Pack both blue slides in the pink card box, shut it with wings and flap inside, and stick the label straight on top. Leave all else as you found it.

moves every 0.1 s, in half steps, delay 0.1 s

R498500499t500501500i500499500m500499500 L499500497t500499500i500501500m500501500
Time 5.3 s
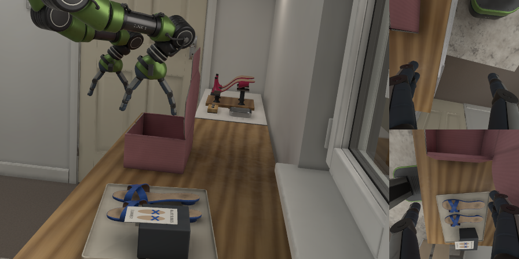C516 R472581585500600500600500506126t500425646i512574647m488574647e422504538 L425598699500600500400500494126t500575645i512426647m488426647e386525637

R499496502501502498500t500509500i500491500m500491500 L514502478496496491500t500491500i500509500m500509500
R500496504t500512500i500488500m500488500 L541506447489488475500t500488500i500512500m500512500
Rt500511500i500489500m500489500 L547506437487486470500t500489500i500511500m500511500
Rt500510499i500490499m500490499 L537504450t500489500i500511500m500511500
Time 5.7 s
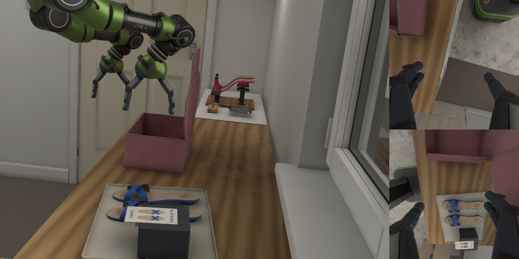C516 R473581586500600500600500505111t500435646i512563647m488563647e422504538 L429599695506600497401506491112t500565646i512436647m488436647e385526636

Rt500503500i500501500m500501500 Lt500489500i500511500m500511500
Rt500510501i500493501m500493501 Lt500489500i500511500m500511500
Rt500503500i500496500m500496500 Lt500489500i500511500m500511500
Rt500503499i500497499m500497499 Lt500489500i500511500m500511500
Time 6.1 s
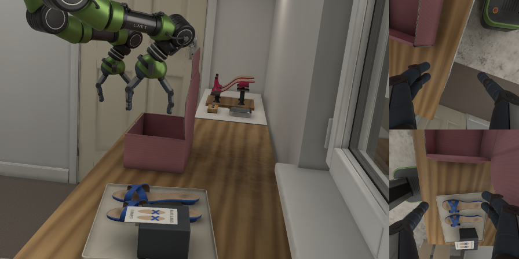C516 R473581586501600500600499505096t500444646i512557647m488557647e422504538 L433599691514599494402513487087t500553646i512449647m488449647e384527634

Rt500501499i500498499m500498499 Lt500489500i500511500m500511500
Rt500511500i500493500m500493500 Lt500496500i500503500m500503500
Rt500526499i500481500m500481500 L497500498t500484498i500512499m500512499
R496502495t500498500i500499500m500499500 L495500497t500497500i500502500m500502500
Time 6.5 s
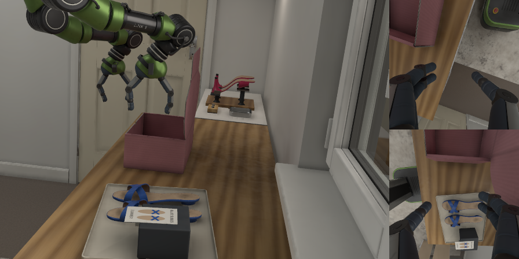C516 R473581586501600500600499505083t500451646i512551647m488551647e422504538 L433599691514599494402513487067t500542646i512458647m488458647e384527634

Ri500505500m500505500 Lt500484497i500513498m500513498
Rt500485500 Lt500504500i500499500m500499500
Li500498500m500498500
Lt500508501
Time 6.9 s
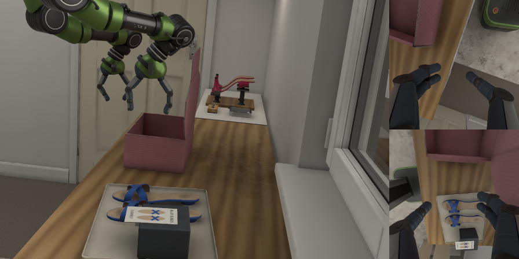C516 R472581586501600500600499505088t500447646i512552647m488552647e421504538 L432599691514599494402513487050t500533645i512466646m488466646e383527634

hold
hold
R519520453498504492500 L525500463493492484500
R540542408493508484500 L550496430483484470500
R557558369489512478500 L570494402475478459500
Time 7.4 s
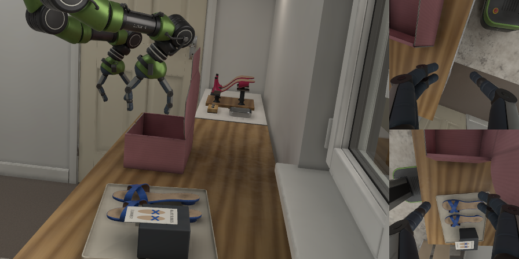C516 R473581585501600500600499505089t500446646i512552647m488552647e421505537 L433599690515599494402514486059t500539645i512463646m488463646e383527633

R564562352487510474500 L577488390471474454500
R568558345488506473500 L577482385469474453500
R567554343489498471500 L576472384466474454500
R568546341491490470500 L571462384463474455500
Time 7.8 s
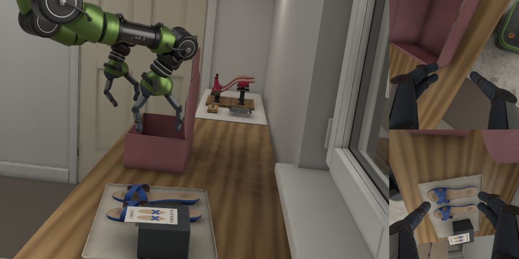C516 R481589567511599495599489500089t500446646i512553647m488553647e419511527 L443598676535593485408530473059t500539645i512462646m488462646e379530627

R568538341491482470500 L564454385460474457500
R567526338493470471500 L557444385457474458500
R566516335493458471500 L551434387453474460500
R562506335493444476500 L543424389450476463500
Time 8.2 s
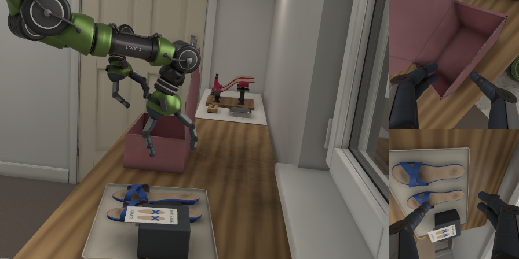C516 R494596540529595492596472508089t500446646i512553647m488553647e416517516 L456591656560576475424544452059t500539645i512462646m488462646e373532620

R554496338491434479500 L536416390448478466500
R542486350489428487500 L527408394447480468500
R531480362486424492500 L520404399445482472500
R518476373485422498500 L510398403442486472500
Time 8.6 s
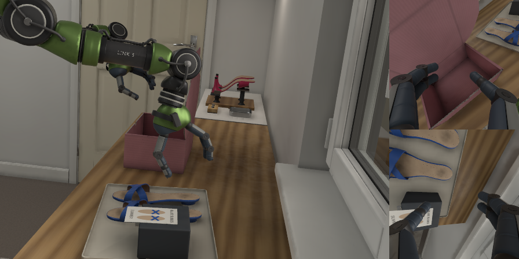C516 R504596515541591500584462538089t500446646i512553647m488553647e412521506 L463578639576555466440541432059t500539645i512462646m488462646e366534614

R507472380482422504500 L503394408441488474500
R497470386481424510500 L496390413440490476500
R489468389480424516500 L488386418440492480500
R482466389478426520500 L484384422440494480500
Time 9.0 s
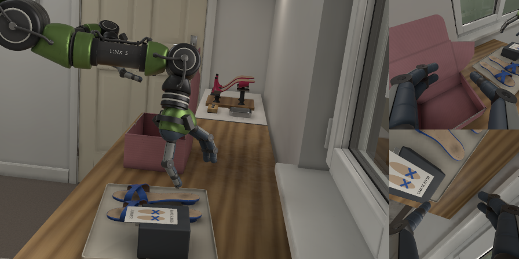C516 R506592496539592510561467572089t500446646i512553647m488553647e410523499 L465561624585533459450525417059t500539645i512462646m488462646e359534608

R474464390477426524500 L482388426442496481500
R467462390476430528500 L484418446455498486500
R463458390474430531500
R457456387474432534500
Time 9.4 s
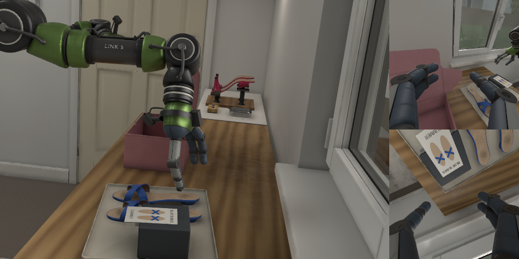C516 R503587479523597512530482594089t500446646i512553647m488553647e409524494 L463544613588513455454504411059t500539645i512462646m488462646e352534602

R459458393474436534500
R466468422481454526500
R480482454
R488492480493490508500
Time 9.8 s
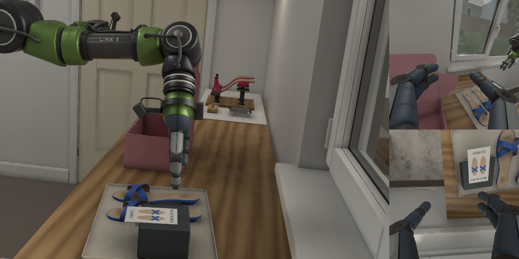C516 R497580462504600503499497600089t500446646i512553647m488553647e409524491 L463541611589509454454499411059t500539645i512462646m488462646e351534602

hold
R498500499
hold
hold
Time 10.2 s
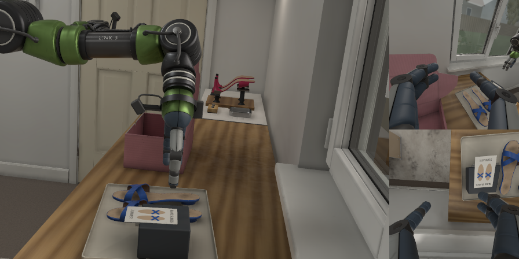C516 R495579460500600501494499600089t500446646i512553647m488553647e409524490 L463541611589509454454500411059t500539645i512462646m488462646e351534602

hold
R498502503
L499502502
R498502503
hold
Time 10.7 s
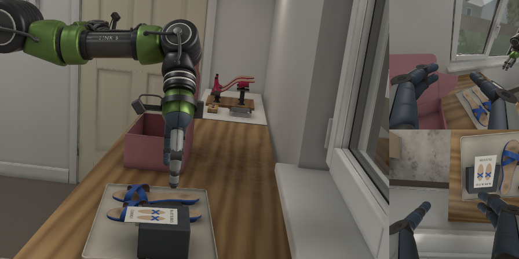C516 R496579460500600501494499600089t500446646i512553647m488553647e409524491 L463541611589509454454500411059t500539645i512462646m488462646e351534602

hold
hold
B500502500
B499508499
B498518499
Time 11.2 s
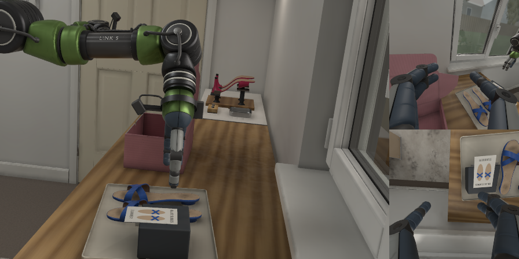C516 R496580461500600501494499600089t500446646i512553647m488553647e409524491 L463541612589509454454500411059t500539645i512462646m488462646e351534602

B496528498
B495537498
B494545498
B494552497
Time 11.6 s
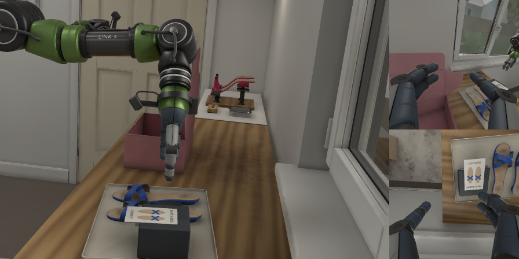C516 R493580472500600501495499600089t500446646i512553647m488553647e406524501 L461541623588509454454500411059t500539645i512462646m488462646e350534613

B493557496
B492561496
B492564496
B492566496
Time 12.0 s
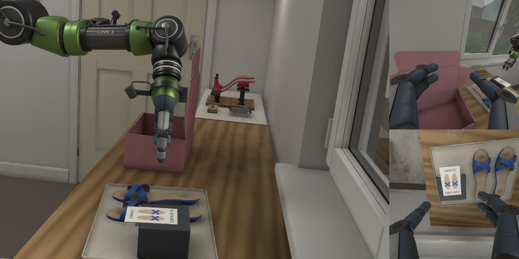C516 R487580495500600501496499600089t500446646i512553647m488553647e402524524 L457541647588509453453500412059t500539645i512462646m488462646e346534636

B492567496
B492566496
R499500502 B492563496
B492559497
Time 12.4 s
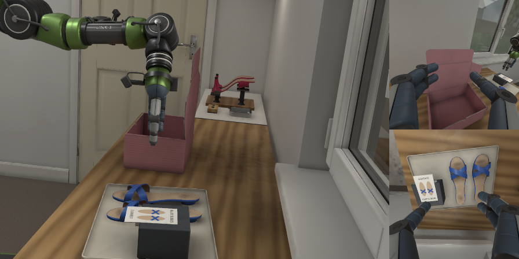C516 R482579519500600501497499600089t500446646i512553647m488553647e396524551 L453541670587509452452500412059t500539645i512462646m488462646e342534664

L497500496 B493554497
B494548497
B495540497
B496531498
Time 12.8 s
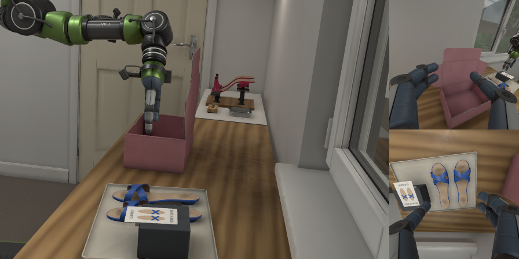C516 R477579543500600500498500600089t500446646i512553647m488553647e392524574 L450541695587508451451499413059t500539645i512462646m488462646e339534687

B497522499
B498513500
hold
hold
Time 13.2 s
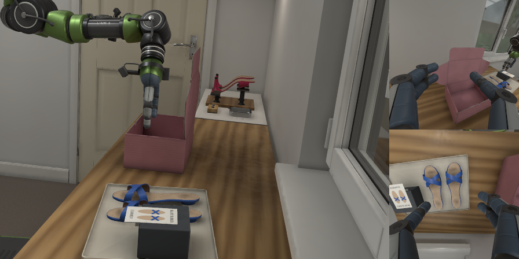C516 R476579551500600500498500600089t500446646i512553647m488553647e390523584 L449541703587508451451499413059t500539645i512462646m488462646e337534697

hold
hold
hold
hold
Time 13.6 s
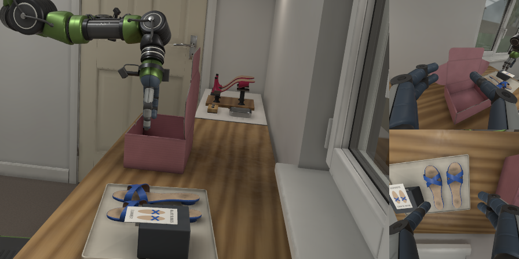C516 R476580550500600501498499600089t500446646i512553647m488553647e390523584 L449541702587509451451500413059t500539645i512462646m488462646e337534697

R498502504 L496504503
R497512501e503510499 L497512501e502512501
R498528499e503524499 L498528499e502526501
R499544497e503540499 L498544499e502542501
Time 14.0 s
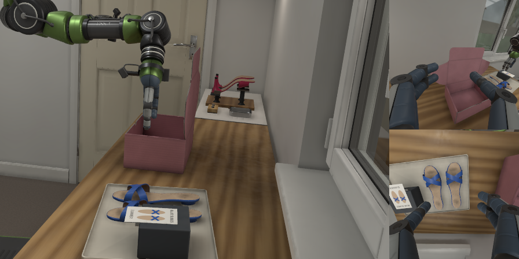C516 R476580550500600501498499600089t500446646i512553647m488553647e390524584 L449542703587509451451500413059t500539645i512462646m488462646e337534697

R498560499e503550499 L498560499e502552501
R498568499e503554499 L497568501e502556501
R497566501e503556499 L497566501e502558501
R497560501e503556499 L497562501e502558501
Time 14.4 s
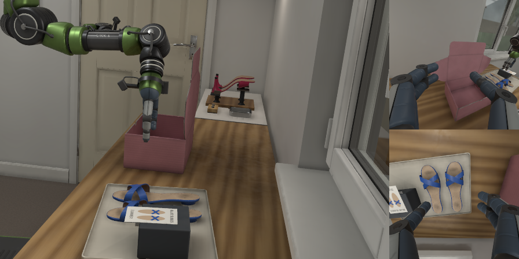C516 R476589550500600501498499600089t500446646i512553647m488553647e390531584 L449551702587509451451500413059t500539645i512462646m488462646e337541697

R497560501e503556499 L497560501e502558501
R498558499e503556499 L498560499e502558501
R498560499e503556499 L498560499e502558501
R500556500e503556499 L500558500e502558501
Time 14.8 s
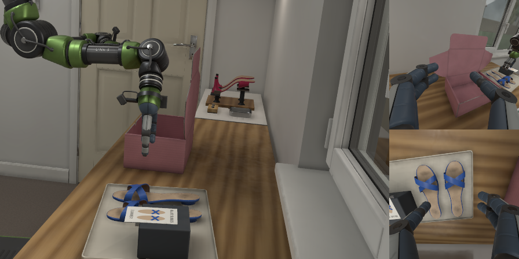C516 R475598550500600501498499600089t500446646i512553647m488553647e390540584 L449560702587509451451500413059t500539645i512462646m488462646e337550697

R499556502e503556499 L499556502e502558501
R499554502e502556501 L497554501e502558501
R497546501e502556501 L497548501e500558500
R498534499e502546501 L497534501e500546500
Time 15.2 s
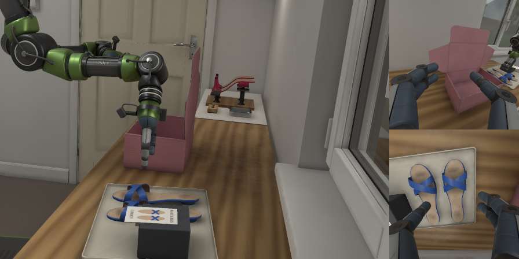C516 R476607550500600501498499600089t500446646i512553647m488553647e390548584 L449569702587509451451500413059t500539645i512462646m488462646e337559697

R498518499
hold
hold
hold
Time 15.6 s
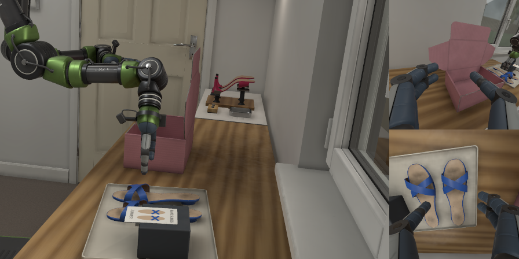C516 R476610550500600501498499600089t500446646i512553647m488553647e390554584 L449572702587509451451500413059t500539645i512462646m488462646e337565697

R497540505
R496578507t500503500i500497500m500497500
R496608509t500504500i500496500m500496500
R497614505498498499500t500504500i500496500m500496500 L498502499
R498602504i500498500m500498500
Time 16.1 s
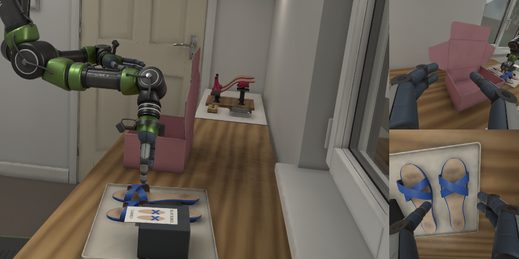C516 R475619551500600501498499600086t500448646i512551647m488551647e391554584 L449572702587509451451500413059t500539645i512462646m488462646e337565697

R496584503t500508500i500494500m500494500
R496554503500500500500t500503500i500498500m500498500
R497530501t500509500i500493500m500493500
Rt500497500i500502500m500502500
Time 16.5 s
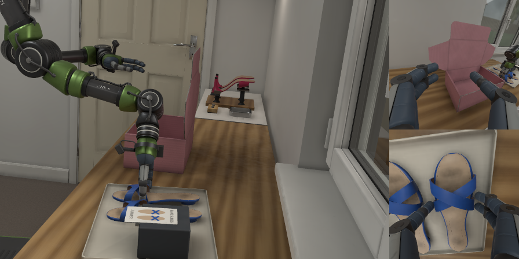C516 R475633551500600500498500600076t500453646i512546647m488546647e393553584 L449572702587509451451500413059t500539645i512462646m488462646e337565697

Rt500499500i500497500m500500499
Rt500503500m500497500
Rt500511499i500492499m500492499
Rt500510499i500494499m500494500
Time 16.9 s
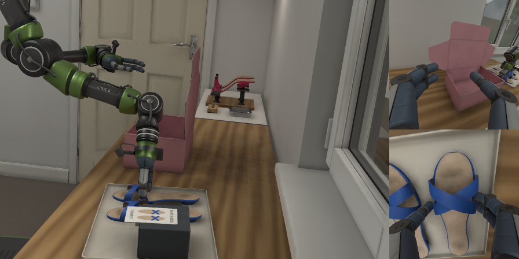C516 R475634551500600500498500600075t500453646i512545647m488545646e394552584 L449572702587509451451500413059t500539645i512462646m488462646e337565697

R497498501t500510499i500492500m500493500
R497486501t500511499i500490500m500492500
R499470502t500511499i500489499m500490499
R500440500t500512499i500489499m500489499
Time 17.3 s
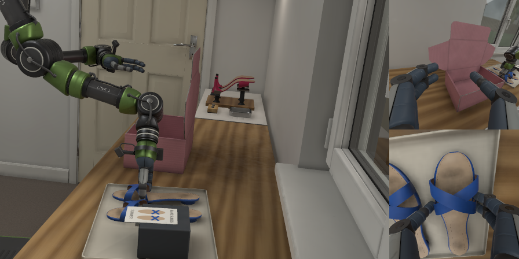C516 R475634551500600500498500600070t500456645i512543647m488544647e394552584 L449572702587509451451500413059t500539645i512462646m488462646e337565697

R500416500t500513499i500488499m500489499
R498398499t500514499m500489499
R497396501
R497422501t500515498i500487499m500488499
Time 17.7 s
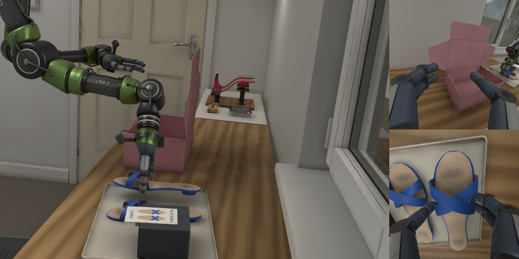C516 R475623551500600500498500600067t500458645i512542646m488542647e391554584 L449572702587509451451500413059t500539645i512462646m488462646e337565697

hold
R497482501
hold
R500498500
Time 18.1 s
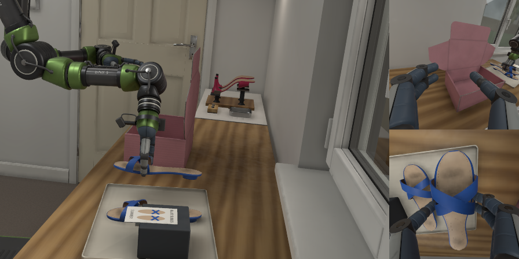C516 R475613551500600500498500600066t500459645i512541646m488542647e390555584 L449572702587509451451500413059t500539645i512462646m488462646e337565697

hold
R494498504500498500500
R469480527501482498500
R440460553501466498500
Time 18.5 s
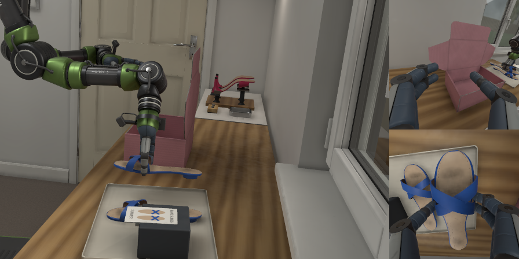C516 R475612552500600500497500600065t500459645i512541646m488541647e390555584 L449572702587509451451500413059t500539645i512462646m488462646e337565697

R417444575500450500500
R410436589498442499500
R421438604498436499500
R439444617497432496500
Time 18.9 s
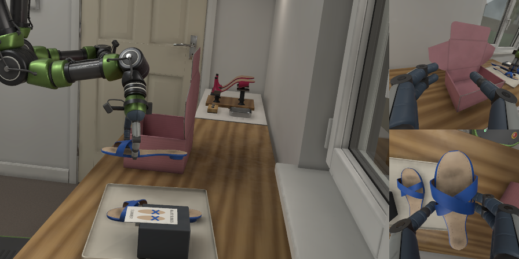C516 R463604563500600500472500596065t500459645i512541646m488541647e376561589 L449572702587509451451500413059t500539645i512462646m488462646e337565697

R468454630497430496500
R497466640498428495500
R525478647496428494500
R545486650496428494500
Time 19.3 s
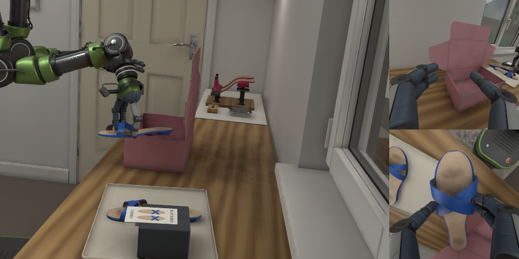C516 R459597583502600498439503579065t500459645i512541646m488541647e363564593 L449572702587509451451500413059t500539645i512462646m488462646e337565697

R558492652496430491500
R565494651496432491500
R568496650496432491500
R569496651496432491500
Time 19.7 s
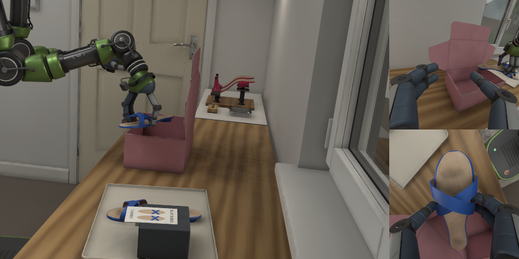C516 R468596606507600496414508550065t500459645i512541646m488541647e366563596 L449572702587509451451500413059t500539645i512462646m488462646e337565697

R570498650498432490500
R567498643498434490500
R550498606499452493500
hold
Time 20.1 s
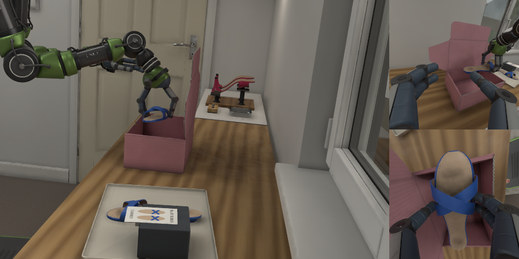C516 R479595629512599497402512516065t500459645i512541646m488541647e374561602 L449572702587509451451500413059t500539645i512462646m488462646e337565697

hold
hold
R500500500
hold
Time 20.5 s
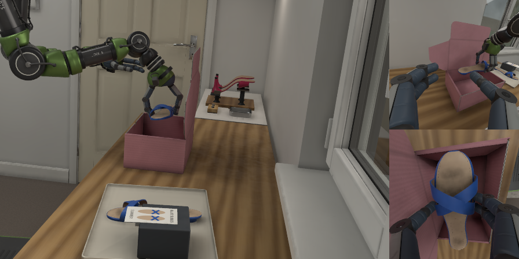C516 R481595634514599498401514509065t500459645i512541646m488541647e377559605 L449572702587509451451500413059t500539645i512462646m488462646e337565697

R501506498501500498500
R507538499501500489500
R515574496499500479500
R521600497497500474500
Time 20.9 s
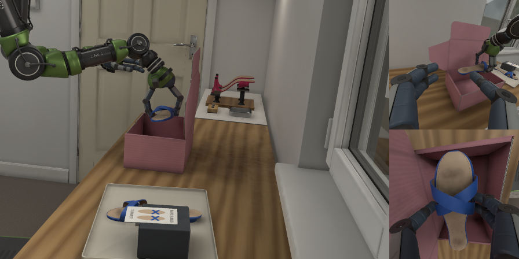C516 R482598634516599498402516509065t500459645i512541646m488541647e377559604 L449572702587509451451499413059t500539645i512462646m488462646e337565697

R524610496497500474500
R523610498498498477500
R521608497500498482500
R516598499500498487500i500487499m500488499
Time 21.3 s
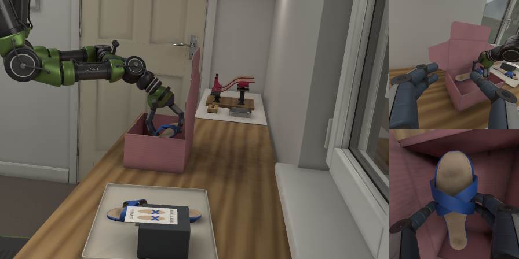C516 R486614634529596497405529508065t500459645i512541646m488541647e374561604 L449572702587509451451500413059t500539645i512462646m488462646e337565697

R514586498501500489500
R510572498
R505558498t500511499i500491499m500491499
R500538500t500504500i500497500m500497500
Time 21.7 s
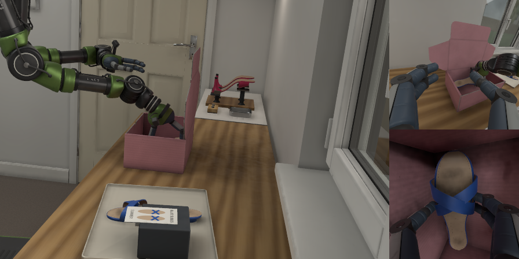C516 R489627634534594497406534508065t500459645i512541647m488541647e376560604 L449572702587509451451500413059t500539645i512462646m488462646e337565697

R496522500t500499500i500501500m500501500
Rt500498500i500502500m500502500
Rt500497500i500503500m500503500
Rt500498500
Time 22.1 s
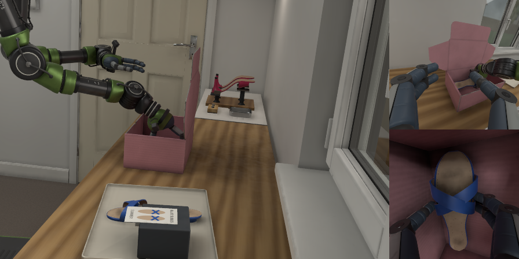C516 R489631634534594497406534508070t500456645i512543646m488543647e377559605 L449572702587509451451500413059t500539645i512462646m488462646e337565697

Ri500502500m500503500
Rt500499500i500502500m500503500
Rm500504500
Ri500502500
Ri500502500m500504500
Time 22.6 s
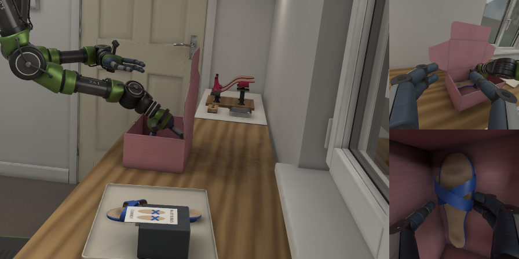C516 R489631634534594497406534508073t500454645i512545646m488544647e377559605 L449572702587509451451500413059t500539645i512462646m488462646e337565697

Ri500502500m500504500
Ri500502500m500504500
R494488499499500502500m500504500
R485460499499500506500m500504500
R477426502500500513500i500500501m500502500
R470402503503500521500i500499500m500498500
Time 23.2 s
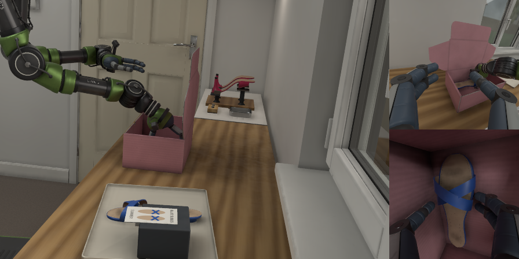C516 R488629634533594497406533508076t500454645i512547646m488548647e377560605 L449572702587509451451499413059t500539645i512462646m488462646e337565697

R464386495503502529500t500492500i500506500m500505500
R460378482504508536500
R455388451507522535500
R451414410508542529500
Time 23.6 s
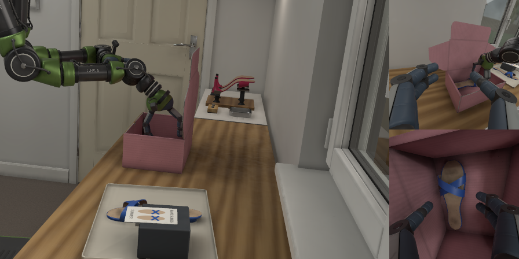C516 R484615633523597498403523510081t500451645i512549647m488549647e375560603 L449572702587508451451500413059t500539645i512462646m488462646e337565697

R450444372509558522500
R450464350507568517500
R458478335504572513500
R466488328504574511500
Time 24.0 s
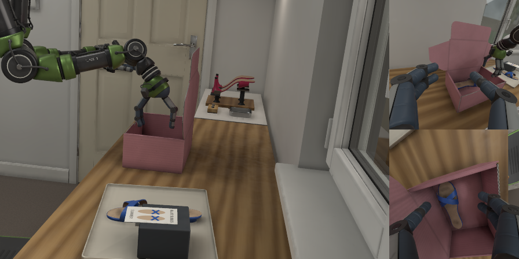C516 R476601617506600499406506535089t500447645i512552647m488553647e373561600 L449572702587509451451499413059t500539645i512462646m488462646e337565697

R477500323503572508500
R487508321501570507500
R495514318500568504500
R504520318499564502500
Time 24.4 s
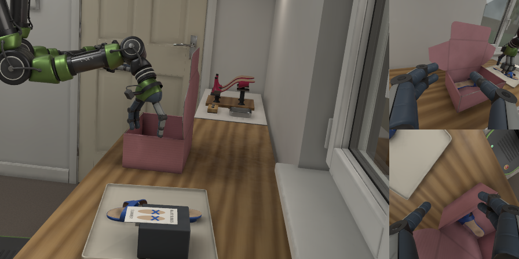C516 R472600591501600501426500567089t500447645i512552647m488553647e373561595 L449572702587509451451500413059t500539645i512462646m488462646e337565697

R509526318499562502500
R512528320497560501500
R513530323497558501500
R516530322498558499500
